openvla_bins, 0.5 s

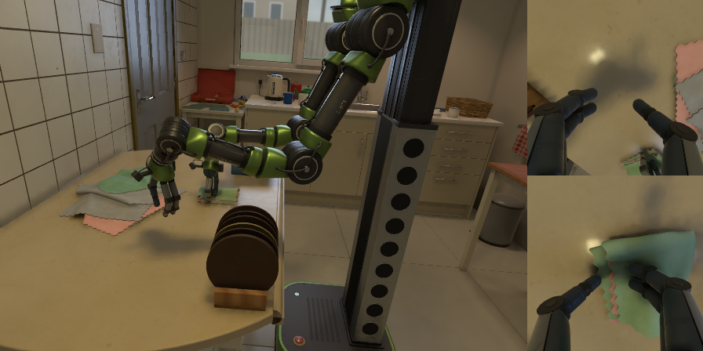R -204 77 1254, -7 94 34, 6 -34 94, 37, tips 0 -28 145, 12 26 146, -12 26 147. L -290 88 933, -7 93 36, -72 -30 62, 50, tips 0 34 145, 12 -33 147, -12 -33 147. Base. Camera 1342, 6 -93 -36

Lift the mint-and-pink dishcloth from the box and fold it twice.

128 124 136 119 127 128 44 128 133 129 128 124 128 128 122 128 128 128 128 128 128 128 101 128 128 128 128 128 128 128 128 128 128 128 128
